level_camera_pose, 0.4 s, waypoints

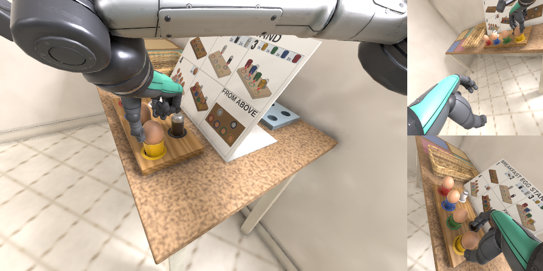R -81 204 262, -2 100 8, 28 -7 96, 58, tips 15 10 124, 24 83 125, 7 83 126, -10 41 62, -21 39 57. L -420 116 20, 1 100 1, -5 1 -100, 62, tips 15 -8 124, 24 -85 126, 6 -85 125, -10 -41 66, -22 -39 59. Base. Head -18 20. Camera 1105, 7 65 76, 99 -11 0
R480551315498600508528493596058t500500500i500500500m500500500r500500500l500500500 L395529255501600501495501400062t500500500i500500500m500500500r500500500l500500500 B500500500 E500500

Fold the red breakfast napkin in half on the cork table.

R482536315498600507524494597058m499500499r500500502l500500502
